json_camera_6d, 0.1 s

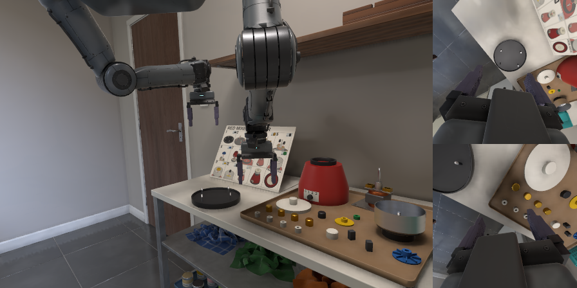R 131 114 818, 5 99 14, 100 -3 -9, 94. L -51 -85 1017, 5 99 14, 100 -4 -5, 94. Base. Camera 365, -5 -99 -14
{"right": {"position": [0.131, 0.114, 0.818], "rotation": [0.082, -0.146, 0.986, 0.996, -0.033, -0.087], "gripper": 0.094}, "left": {"position": [-0.051, -0.085, 1.017], "rotation": [0.047, -0.143, 0.989, 0.998, -0.039, -0.053], "gripper": 0.094}, "base": [0.000, 0.000, 0.000]}

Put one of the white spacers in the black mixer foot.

{"right": {"position": [0.131, 0.125, 0.820], "rotation": [0.083, -0.148, 0.986, 0.996, -0.033, -0.089], "gripper": 0.094}, "left": {"position": [-0.050, -0.074, 1.019], "rotation": [0.047, -0.144, 0.988, 0.998, -0.040, -0.053], "gripper": 0.094}, "base": [0.000, 0.000, 0.000]}
